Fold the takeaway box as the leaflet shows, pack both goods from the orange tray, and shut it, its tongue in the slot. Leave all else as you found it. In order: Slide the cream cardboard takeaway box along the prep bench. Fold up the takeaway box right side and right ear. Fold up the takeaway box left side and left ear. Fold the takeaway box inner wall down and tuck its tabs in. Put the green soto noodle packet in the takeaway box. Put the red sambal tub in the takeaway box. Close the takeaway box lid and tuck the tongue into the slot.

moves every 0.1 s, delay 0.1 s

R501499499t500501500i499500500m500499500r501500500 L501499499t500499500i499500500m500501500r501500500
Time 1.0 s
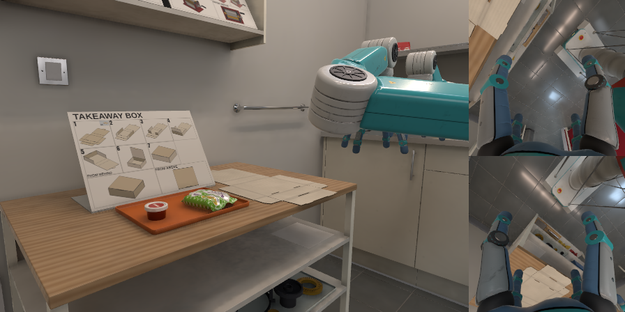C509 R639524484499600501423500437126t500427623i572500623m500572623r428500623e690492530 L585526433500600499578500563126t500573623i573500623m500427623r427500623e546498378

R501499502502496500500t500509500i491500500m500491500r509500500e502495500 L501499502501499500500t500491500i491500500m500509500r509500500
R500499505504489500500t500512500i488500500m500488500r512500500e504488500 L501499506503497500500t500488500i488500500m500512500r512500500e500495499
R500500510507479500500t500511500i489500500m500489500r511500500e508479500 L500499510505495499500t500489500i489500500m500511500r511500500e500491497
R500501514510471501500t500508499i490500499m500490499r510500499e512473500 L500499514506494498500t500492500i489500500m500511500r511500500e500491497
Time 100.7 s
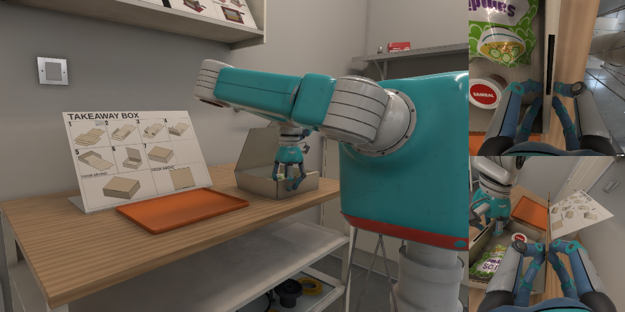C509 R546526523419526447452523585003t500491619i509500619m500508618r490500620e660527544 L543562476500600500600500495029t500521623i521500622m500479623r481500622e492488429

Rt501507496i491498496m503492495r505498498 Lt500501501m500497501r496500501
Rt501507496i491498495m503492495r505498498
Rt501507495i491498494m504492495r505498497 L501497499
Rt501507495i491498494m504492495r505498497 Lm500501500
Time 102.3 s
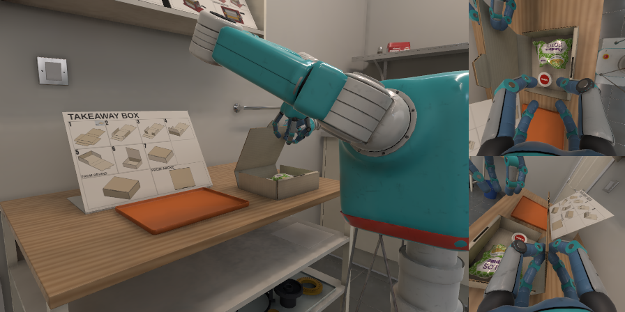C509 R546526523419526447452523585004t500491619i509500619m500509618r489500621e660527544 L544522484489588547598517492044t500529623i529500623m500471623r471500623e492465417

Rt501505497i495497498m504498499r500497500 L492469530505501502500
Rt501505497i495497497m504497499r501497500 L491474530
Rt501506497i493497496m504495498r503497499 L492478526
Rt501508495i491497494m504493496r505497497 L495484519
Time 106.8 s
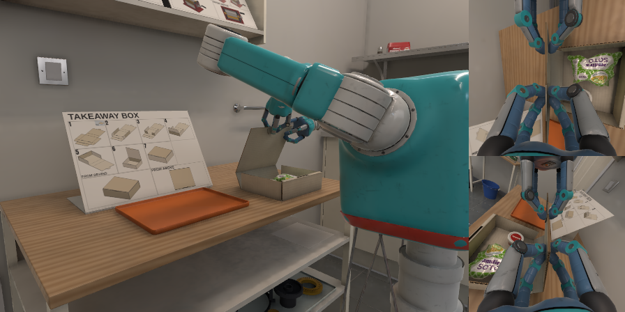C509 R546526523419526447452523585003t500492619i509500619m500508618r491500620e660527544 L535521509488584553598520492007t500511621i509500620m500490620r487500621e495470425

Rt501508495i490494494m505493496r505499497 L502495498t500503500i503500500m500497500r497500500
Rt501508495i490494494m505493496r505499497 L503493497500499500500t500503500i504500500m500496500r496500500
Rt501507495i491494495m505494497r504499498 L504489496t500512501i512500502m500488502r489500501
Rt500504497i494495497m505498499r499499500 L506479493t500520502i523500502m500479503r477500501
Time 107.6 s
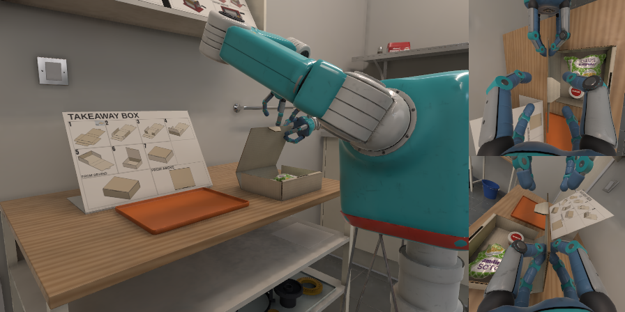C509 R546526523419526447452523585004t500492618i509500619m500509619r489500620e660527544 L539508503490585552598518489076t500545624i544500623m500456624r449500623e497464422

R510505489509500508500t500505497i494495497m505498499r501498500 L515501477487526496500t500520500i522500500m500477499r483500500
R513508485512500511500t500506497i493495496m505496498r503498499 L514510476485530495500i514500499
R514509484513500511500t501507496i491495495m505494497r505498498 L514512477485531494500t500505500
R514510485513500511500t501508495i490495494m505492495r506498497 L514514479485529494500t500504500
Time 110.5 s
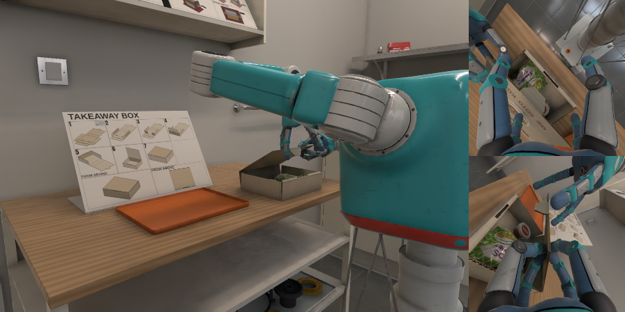C509 R559538509411513456455464582005t500491619i510500620m500509619r489500621e678542535 L553533483526596512567491426126t500572623i572500623m500428623r428500623e489482424

Rt500497500i504500500m500504500r496500500
Rt500494501i506500501m500507501r493500501
Rt500482503i519500502m500517503r484500502
Rt500476504i532500502m500526504r476500503
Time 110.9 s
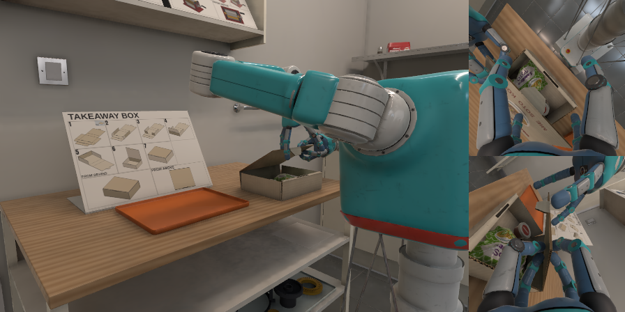C509 R559538509411513456455464582012t500488619i513500620m500513619r485500621e678543535 L553533483526596512567491426126t500572623i572500623m500428623r428500623e489482424

Rt500472503i543500499m500531503r471500502
Rt500470501i544500495m500531501r470500500
Ri521500499
Ri504500501r488500499
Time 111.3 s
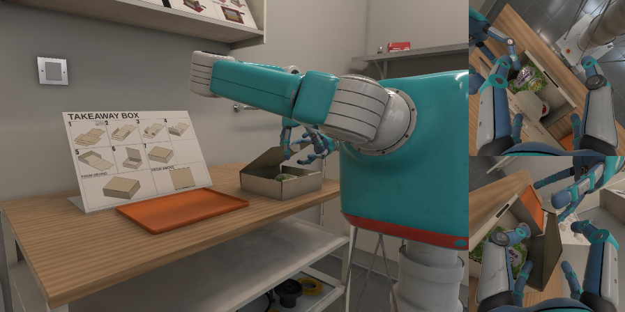C509 R559538509411513456455464582084t500451624i560500621m500548624r452500624e678543535 L553533483526596512567491426126t500572623i572500623m500428623r428500623e489482424

Rt500495500i494500503r495500500
Rt500498500
hold
Rm500501500 Lm500501500
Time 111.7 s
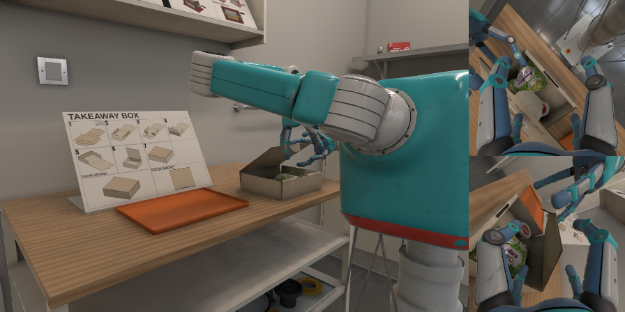C509 R559538509411513456455464582099t500444623i557500623m500556623r444500623e678543535 L553533483526596512567491426126t500572623i572500623m500428623r428500623e489482424

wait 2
Lm500502501
R501498500
R503498501
R508497503
R514497506
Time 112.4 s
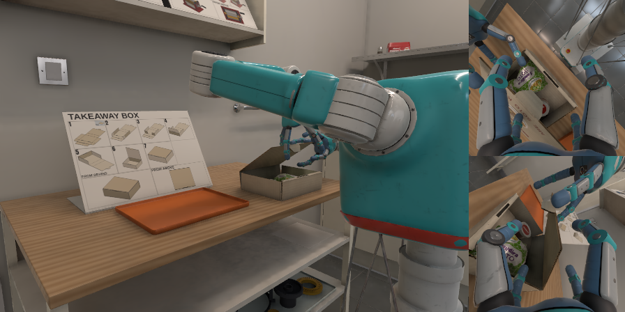C509 R560538509411513456455465582099t500443623i557500623m500556623r444500623e679543535 L553533483526596512567491426126t500572623i572500623m500428623r428500623e489482424

R523497511
R528497514
R529496514
R527496514
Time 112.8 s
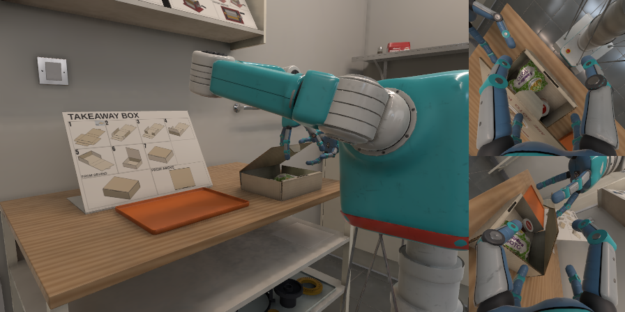C509 R570538515411513456455465582100t500443623i557500623m500556623r444500623e687543532 L553533483526596512567491426126t500572623i572500623m500428623r428500623e489482424

R522497514
R513499515499500500500
R499502521496501496500
R486505527492502491500e482490515
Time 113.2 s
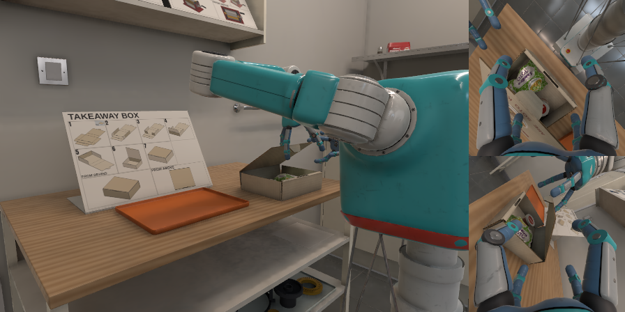C509 R578538522411513457455466582100t500443623i557500623m500556623r444500623e695544528 L553533483526596512567491426126t500572623i572500623m500428623r428500623e489482424

R475507532490502488500e471487521
R470509535488502487500e464489521
R468509535488503486500
R468509535488503486500
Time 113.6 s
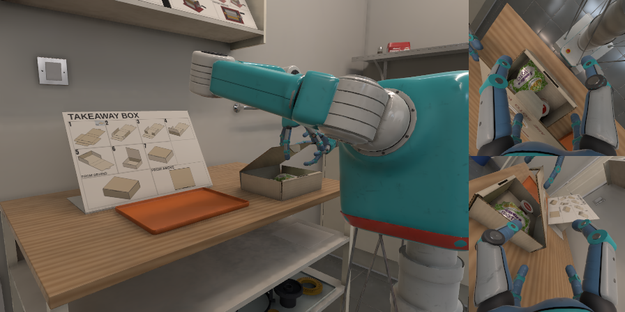C509 R566543536413522456453489587100t500443623i557500623m500556623r444500623e683540535 L553533483526596512567491426126t500572623i572500623m500428623r428500623e489483424

R468509536488503486500
R469509532489503487500
R471506521492502490500
R475503508495501493500
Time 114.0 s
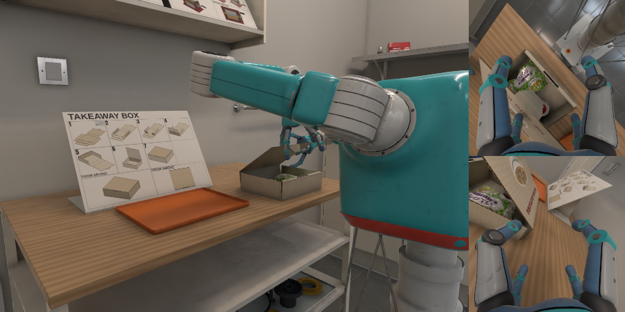C509 R552548550417532454456513589100t500443623i557500623m500556623r444500623e663536541 L553533483526596512567491426126t500572623i572500623m500428623r428500623e489483424

R480501495 Lm500501501
R482500486500501499500
R480499481
R477498477501500501500e486499499
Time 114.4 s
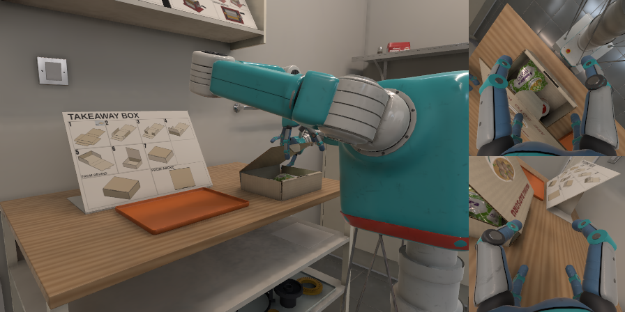C509 R543549547418534454457518589100t500443623i557500623m500556623r444500623e653534542 L553533483526596512567491426126t500572623i572500623m500428624r428500623e489482424

R476499476
R478498477502500501500
R484498479504499502500 Lm500501500
R492497481506497503500
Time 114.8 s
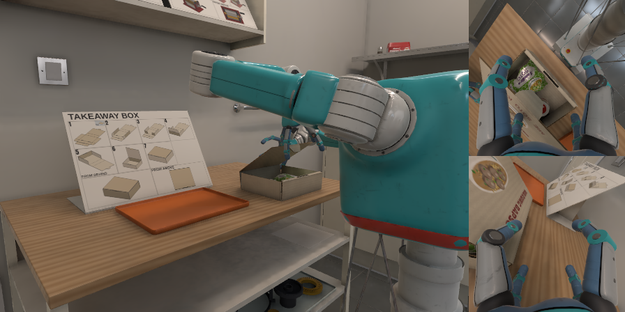C509 R533549537418534454456515589100t500443623i557500623m500556623r444500623e647534541 L553533483526596512567491426126t500572623i572500623m500428624r428500623e489482424

R501496485508497504500
R505496489508497504500
R505497494505498503500 Lm500501500
hold
